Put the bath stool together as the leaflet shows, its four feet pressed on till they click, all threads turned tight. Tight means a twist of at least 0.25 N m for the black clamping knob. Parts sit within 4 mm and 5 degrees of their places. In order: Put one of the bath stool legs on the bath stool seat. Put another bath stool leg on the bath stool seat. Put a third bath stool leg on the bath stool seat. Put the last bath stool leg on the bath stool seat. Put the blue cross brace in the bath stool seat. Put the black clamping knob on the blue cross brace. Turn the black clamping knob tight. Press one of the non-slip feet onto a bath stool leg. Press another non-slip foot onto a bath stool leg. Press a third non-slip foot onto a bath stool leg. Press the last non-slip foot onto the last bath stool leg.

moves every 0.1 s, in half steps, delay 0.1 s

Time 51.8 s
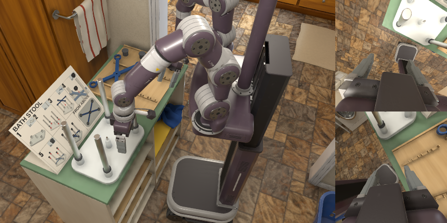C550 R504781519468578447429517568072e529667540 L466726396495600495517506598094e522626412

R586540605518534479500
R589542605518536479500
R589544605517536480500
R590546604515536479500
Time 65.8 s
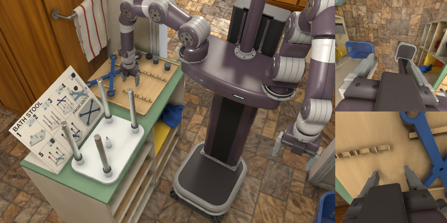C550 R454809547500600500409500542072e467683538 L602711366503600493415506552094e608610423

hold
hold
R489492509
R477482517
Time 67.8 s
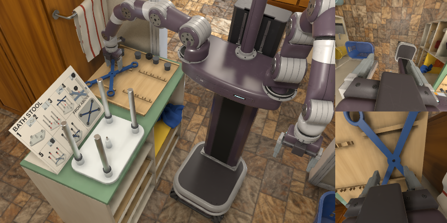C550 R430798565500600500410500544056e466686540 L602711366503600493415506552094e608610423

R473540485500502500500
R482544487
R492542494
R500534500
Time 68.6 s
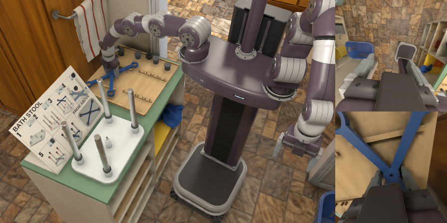C550 R425811563501600500411501545056e466704536 L602711366503600493415506552094e608610423

R501498498500500500460
R501498498500500500460
R501498498502500501460
R501498498502500501490
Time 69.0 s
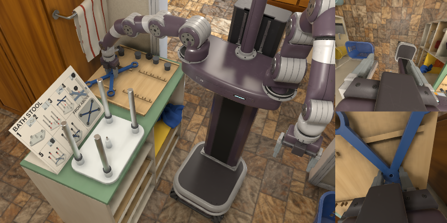C550 R425811563501600500411501545043e466704536 L602711366503600493415506552094e608610423

R501498498500500500490
R503498500500500500490
hold
hold
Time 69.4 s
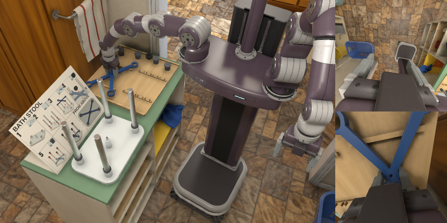C550 R426811563500600500411500545043e466704536 L602711366503600493415506552094e608610423

hold
R500498500
hold
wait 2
R500484500
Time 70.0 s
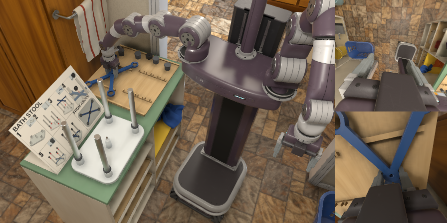C550 R425811563501600500411501545043e466704536 L602711366503600493415506552094e608610423

R501468498
R510446495500502500500
R523430488
R546418474498506499500
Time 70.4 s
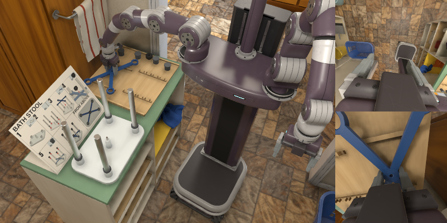C550 R426804562500600501411499545043e465696537 L602711366503600493415506552094e608610423

R569416459498510499500
R578418446498512499500
R576418439498512499500
R567416431498512499500
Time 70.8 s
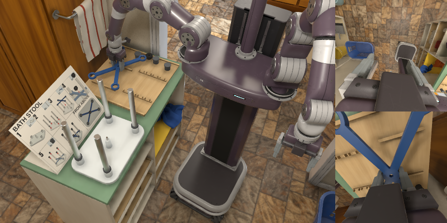C550 R439787554499600501414498551043e467670536 L602711366503600493415506552094e608610422

R558414423498510499500
R543414416498508499500
R531412411500506500500
R519412411499502502500
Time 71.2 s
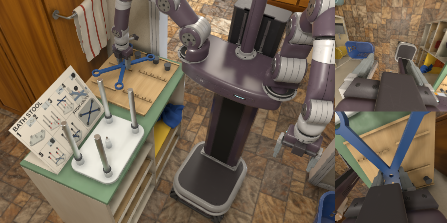C550 R450770538498600502418498558043e471649527 L602711366503600493415506552094e608610423

R510412408499500502500
R501412406499498502500
R497414405497496503500
R497416402497496503500
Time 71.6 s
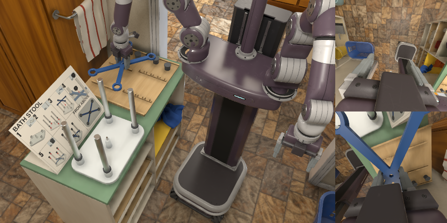C550 R451752519496600502418495557043e478631512 L602711366503600493415506552094e608610423

R498418401497494503500
R500424398496492502500
R503430392494490500500
R501442385495488496500
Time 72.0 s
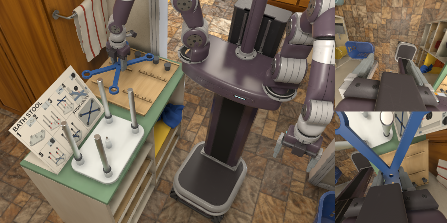C550 R450736499493600501416494554043e488619498 L602711366503600493415506552094e608610423

R498458382498484493500
R491476384498482490500
R485492395498482490500
R483502425498488493500
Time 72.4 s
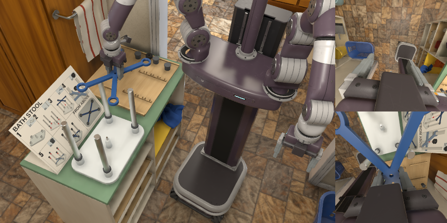C550 R449728476498600501410498544043e493616486 L603711366503600493415506552094e608610423

R485502453
R491500479
R500496494
hold
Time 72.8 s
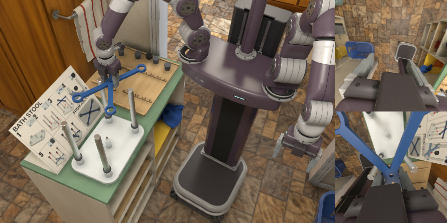C550 R446729467500600500409500541043e489619481 L602711366503600493415506552094e608610423

hold
hold
hold
R495498488
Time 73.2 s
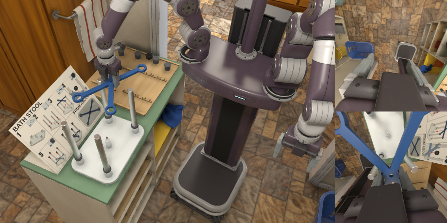C550 R446729467500600500409500541043e489619481 L602711366503600493415506552094e608610423

R488498471
R479500445
R471500426
R466500416
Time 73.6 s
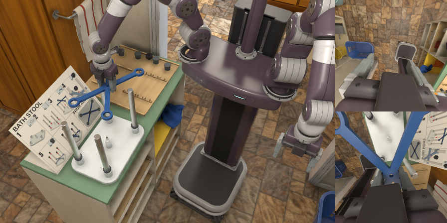C550 R443730459501600501409500541043e487621477 L602711366503600493415506552094e608610423

R465500418
R474506435
R484510457
R494516479
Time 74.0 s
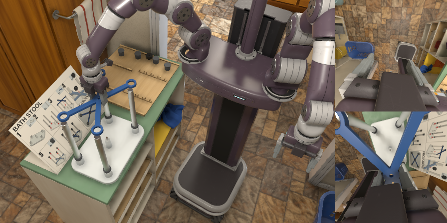C550 R436731444501600501409500541043e482627469 L602711365503600493415506552094e608610423

R500518494
R502518501
R503516503
R502514501
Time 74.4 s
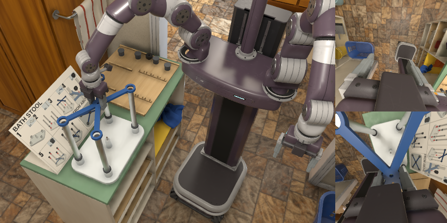C550 R435735442500600500409500541043e480630467 L602711366503600493415506552094e608610423

R502518501
R502544501
R502572501
R502594501
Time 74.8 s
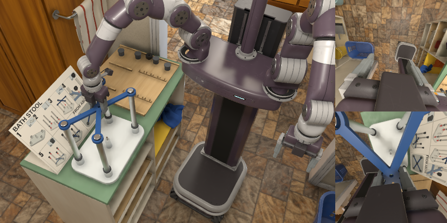C550 R436743442501600501409500541043e478633465 L602711366503600493415506552094e608610423

R502602501500500500500
R504606501
R504606501
R504608501
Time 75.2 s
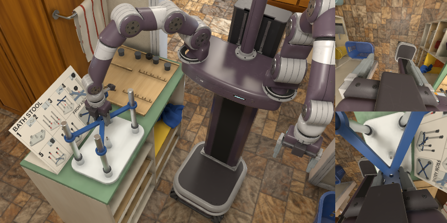C550 R436764442501600501409501541043e471647461 L602711366503600493415506552094e608610423

R503604503
R503596503
R503586503
R503562500
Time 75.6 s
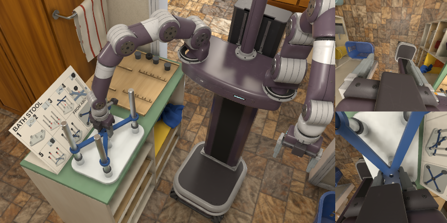C550 R436786442501600501409501541043e465665458 L602711366503600493415506552094e608610423

R503538500
R503524500
R503522503
R503520503
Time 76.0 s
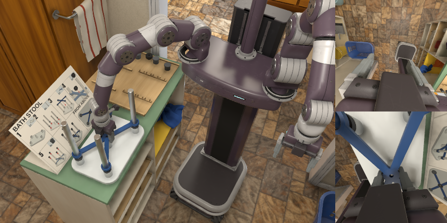C550 R436795442501600501409500541043e464674457 L602711366503600493415506552094e608610423

R503518500
R503510500
hold
hold
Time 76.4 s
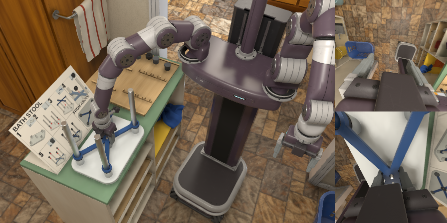C550 R436798442501600501409500541043e463678457 L602711366503600493415506552094e608610423

R502500501500500500517
hold
R502498501
hold
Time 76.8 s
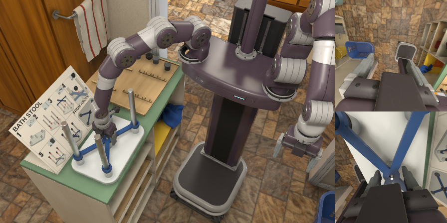C550 R436798442501600501409500541060e463678457 L602711366503600493415506552094e608610423

hold
hold
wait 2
R503484500
R503464503
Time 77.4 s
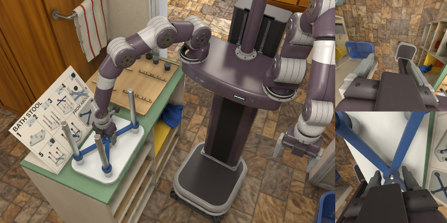C550 R436798442501600501409500541060e463678457 L602711366503600493415506552094e608610423

R506436508501506498500
R511412518504512495500
R520394535506524492500
R528388553511536491500e512394529 Le498502499
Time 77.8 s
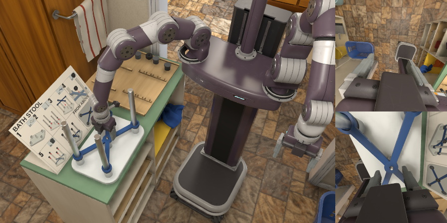C550 R437786443502600502411501545060e465667458 L602711366503600493415506552094e608610423

R535392570511546491500
R537398579510550495500
R541408590508556499500
R543422600507560504500
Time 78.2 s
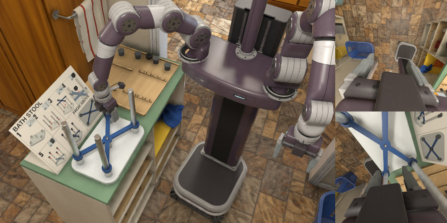C550 R443764456507600506428501569060e469645466 L602711366503600493415506552094e608610423

R543440610506564505500
R542458617506568508497
R539480623506570508500
R537498629507574511500
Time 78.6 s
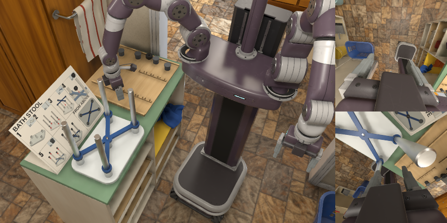C550 R451751477506600507465496594057e476630481 L602711366503600493415506552094e608610423

R534514629507576511500
R531524627506574508500
R530532625506574508500
R528538627508574509500
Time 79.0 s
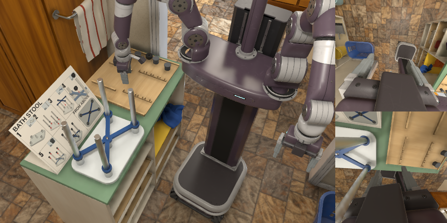C550 R458753503502600508517492598057e478629498 L602711366503600493415506552094e608610423

R527542626508570509500
R527544623509568508500
R527546623509570508500
R525546624510568506500
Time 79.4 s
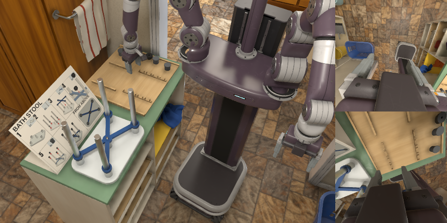C550 R464763528501599511563491577057e481638515 L602711366502600493415506552094e608610423

R527544626510566506500
R530544625510564506500
R530542625512564508500
R531540627512562508500
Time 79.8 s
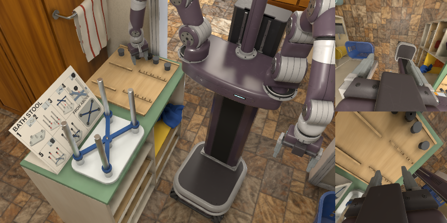C550 R470773553503599515592491539057e486650530 L602711366502600493415506552094e608610423

R531538627510560506500
R533538625510560506500
R533540625510560506500e519564567
R532542619510556506500
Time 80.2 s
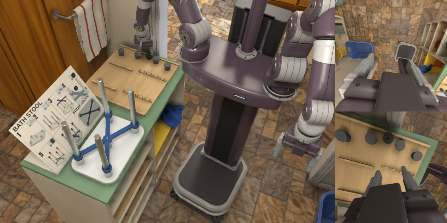C550 R476782579507598518600494496057e491663544 L602711366502600493415506552094e608610423

R530546610510550506500
R526550593509542505500
R516544556507526504500
R508536525
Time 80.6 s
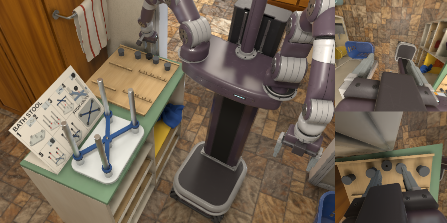C550 R482792601510597520592498461057e495678556 L602711366502600493415506552094e608611423

R503520505
hold
hold
hold
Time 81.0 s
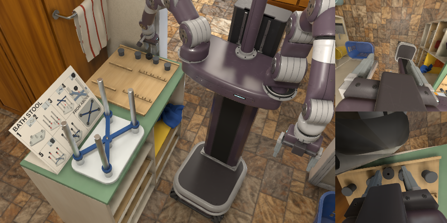C550 R482797604511597521590500456057e496684557 L602711366503600493415506552094e608611423

R500498500500502500500
hold
hold
hold
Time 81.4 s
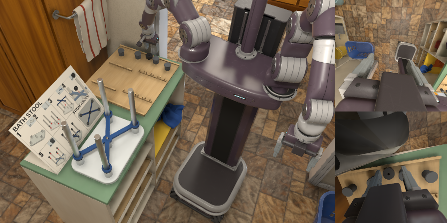C550 R482797605511597521590500456057e496684557 L602711366503600493415506552094e608611423

hold
hold
R501496496
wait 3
R497494497499512502515
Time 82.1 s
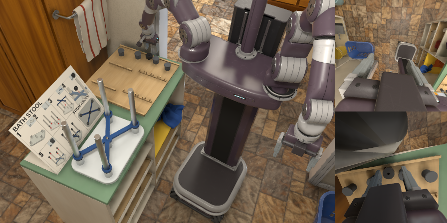C550 R482797604511597522590500456057e496684557 L602711366503600493415506552094e608611423

R494490495499530502500
R490488494500550503500
R487486491499568502500
R482484490499576502500
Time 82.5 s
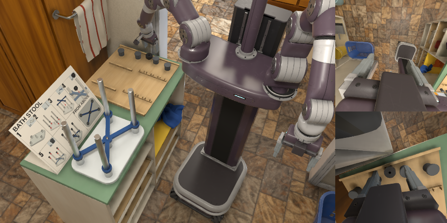C550 R481795604514597519579501439072e494684556 L602711366503600493415506552094e608611423

R482486490500574500500
R485496490501566498500
R488506492500554497500
R494518495500532497500
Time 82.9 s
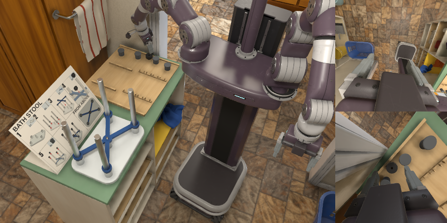C550 R477793602522597509538500407072e491687556 L602711366503600493415506552094e608611423

R500524497500512500500
R501516498
R501504498
hold
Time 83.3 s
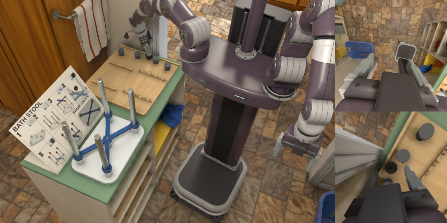C550 R476797602524597505524500403072e490694556 L602711366503600493415506552094e608611423

hold
hold
R504512501500500500484
R509528502
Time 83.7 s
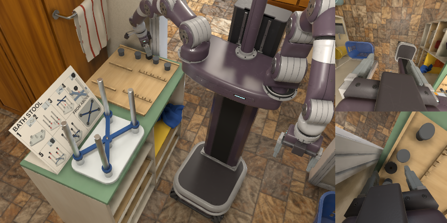C550 R476798602524597506524500403072e490694556 L602711366503600493415506552094e608611423

R510540501
R507546501
R503544500
R501538498
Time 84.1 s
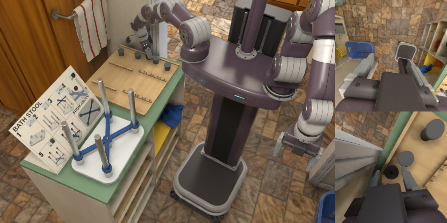C550 R478805603524597505524499403057e491702556 L603711366503600493415506552094e608611423

R505540497503498503460
R507540498503498503460
R507540498503498503460
R496500507500500500512 L498496506
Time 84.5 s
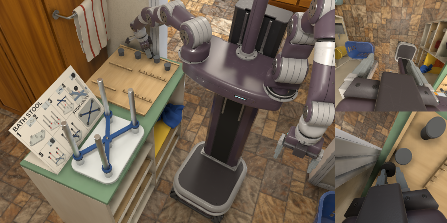C550 R477806602524597505524499403021e491706556 L603712365502600493415506552094e608611423

R500506506
hold
hold
hold
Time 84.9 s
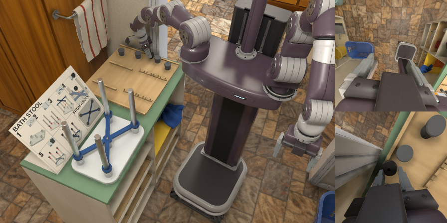C550 R477807603525597504524498403039e491706556 L602711366503600493415506552094e608611423

hold
hold
L501502496
hold
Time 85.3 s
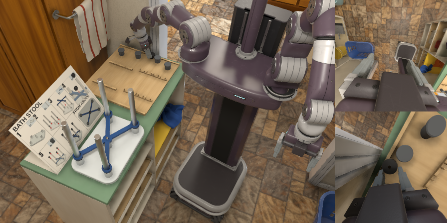C550 R477807603525597505524499403039e491706556 L603711366503600493415506552094e608611423

R500498500500500500517
hold
hold
hold
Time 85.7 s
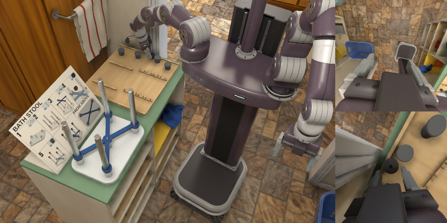C550 R477807603525597504524498403056e491706556 L602711366503600493415506552094e608611423

R500496497
R498488496
R497476495
R497460492e488442511
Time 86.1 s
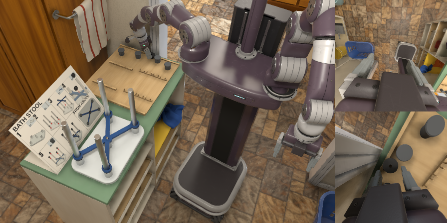C550 R477805603525597505524499403056e491705556 L602711366503600493415506552094e608611423

R495450490e488436508 Le500500497
R495454490
R497470492
R498484496
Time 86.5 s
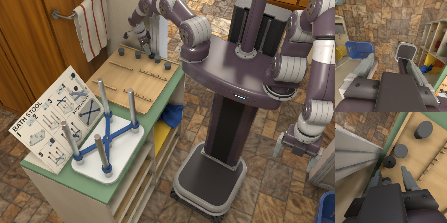C550 R475797601524597505524499403056e489693557 L602711366503600493415506552094e608610423

hold
hold
hold
R504498498500506503500
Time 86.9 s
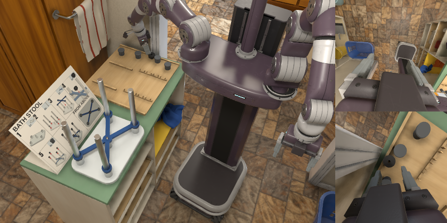C550 R475796601525597505524498403056e489692557 L602711366503600493415506552094e608610423

R506498500503512505500
R507500498506520508500
R508502499508526509500
R510504501507530511500
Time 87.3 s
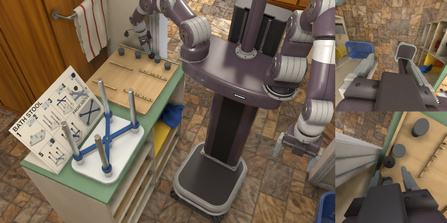C550 R476796601521598505513502401056e490690557 L602711366503600493415506552094e608610423

R511504499508532512497
R510502501510532513500
R511502499509532511500
R511504499509532511500
